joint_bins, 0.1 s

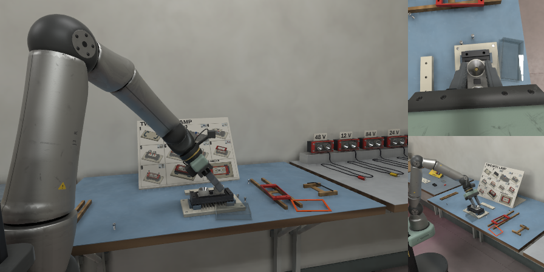R joints 34 7 0 118 -47 42 -93, 373 -363 69, 1 -60 -80, -100 -1 0, 32. Torso joints 279. Base. Camera -323 -203 318, 98 -17 -13, -17 -98 -3

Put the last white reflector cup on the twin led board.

128 128 128 129 127 127 129 58 128 128 128 128
